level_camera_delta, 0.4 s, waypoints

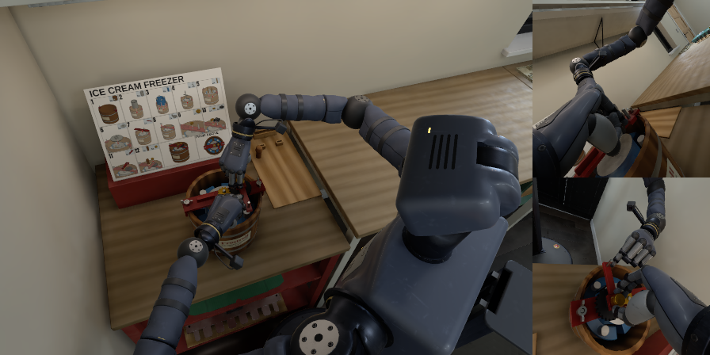R -28 813 631, 1 100 0, -32 1 -95, 18, tips 13 29 124, 24 62 125, 6 62 125, -10 41 57, -22 41 52. L -16 825 541, 31 74 60, -34 67 -66, 0, tips 21 -44 80, 17 -48 125, 6 -44 74, -10 -40 67, -22 -39 60. Base. Camera 1063, 5 78 62, 100 -6 0

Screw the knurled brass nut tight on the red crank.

R499500500500588501485t505518494i498491497m500491496r499502499l500501499 L501504501499500500500t501499500i500505498m500500501r500500500l499500501 B500500500
